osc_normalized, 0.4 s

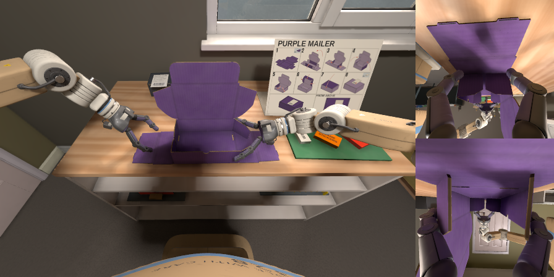R 466 -92 48, 1 93 -38, -100 1 0, 126, tips 0 -89 137, 0 88 138. L 467 202 48, 0 -55 -83, 100 0 0, 82, tips 0 50 146, 0 -49 147. Base. Head 0 50. Camera 111 0 473, 64 0 -77, 0 -100 0

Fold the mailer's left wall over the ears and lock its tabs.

[0.000, 0.000, 0.000, 0.000, 0.000, 0.000, -1.00, 0.000, 0.000, 0.000, 0.000, 0.000, 0.000, -0.006, 0.262, 0.007, 0.269, -0.002, -0.012, -0.31, 0.000, 0.000, 0.000, 0.000, 0.000, 0.000, 0.000, 0.000, 0.000, 0.000, 0.000]
